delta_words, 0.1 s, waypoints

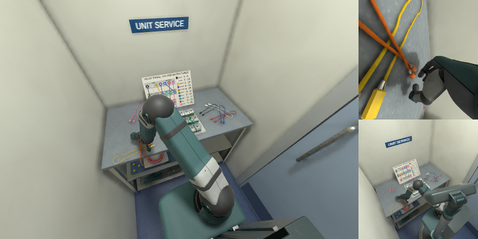R -290 728 521, 2 72 69, -100 0 3, 12, tips 17 28 107, 17 67 108, 6 43 74. Base. Head -19 47. Camera 740, 0 73 68, 100 0 0

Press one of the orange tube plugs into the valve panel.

R right 2 down 10 near 19 tipaway 0 open 1t500500500i499500499m500500500 B500500500 E501500
